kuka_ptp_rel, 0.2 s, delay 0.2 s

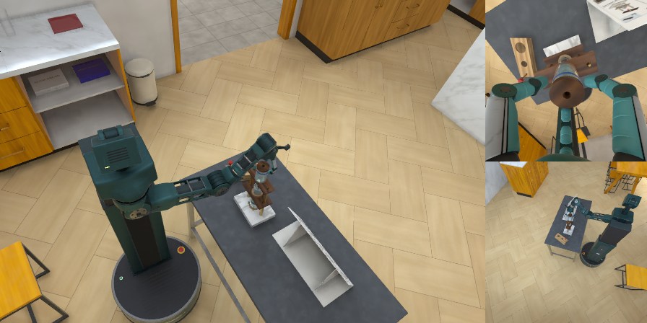R joints -87 71 66 27 -105 151, 69 588 390, 2 -1 -100, 65 -76 2, 68, tips 0 -42 151, 36 21 152, -37 21 152. Torso joints 613. Base. Camera 784 -53 1640, -49 36 -79, 49 87 9

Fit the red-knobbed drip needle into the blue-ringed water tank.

PTP_REL {A1 -0.54, A2 2.62, A3 -1.00, A4 -0.26, A5 -0.86, A6 0.79}
GRIP(69.2)
SET_thumb({thumb_x 0.0, thumb_y 1.0, thumb_z 0.0})
SET_index({index_x -1.6, index_y -0.6, index_z 0.0})
SET_middle({middle_x 1.5, middle_y -0.8, middle_z -0.6})
